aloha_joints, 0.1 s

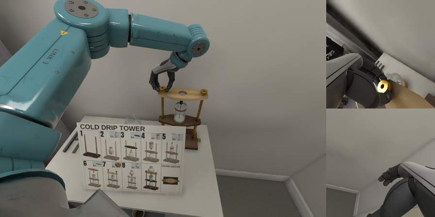R joints 104 60 -79 63 83 -70 3, 611 -490 397, 0 0 -100, 100 -1 0, 86, tips 15 -4 124, 24 97 126, 6 97 125. L joints 120 29 -119 79 94 -109 146, 533 301 341, 0 0 -100, 25 -97 0, 21, tips 15 -30 124, 24 -66 125, 6 -65 125. Torso joints 310. Base. Head 33 42. Camera 138 45 653, 62 40 -67, 54 -84 0
[2.098, 0.498, -2.084, 1.379, 1.633, -1.898, 2.551, 0.22, 0.015, -0.030, 0.124, 0.024, -0.066, 0.125, 0.006, -0.065, 0.125, 1.809, 1.046, -1.375, 1.098, 1.453, -1.215, 0.050, 0.89, 0.015, -0.004, 0.124, 0.024, 0.097, 0.126, 0.006, 0.097, 0.125, 0.310, 0.000, 0.000, 0.000, 0.574, 0.733]

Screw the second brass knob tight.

[2.116, 0.531, -2.083, 1.460, 1.581, -1.862, 2.481, 0.06, 0.017, -0.042, 0.121, 0.022, -0.060, 0.123, 0.006, -0.059, 0.123, 1.810, 1.048, -1.375, 1.101, 1.452, -1.216, 0.052, 0.90, 0.015, -0.004, 0.124, 0.024, 0.098, 0.125, 0.006, 0.097, 0.125, 0.310, 0.000, 0.000, 0.000, 0.572, 0.733]
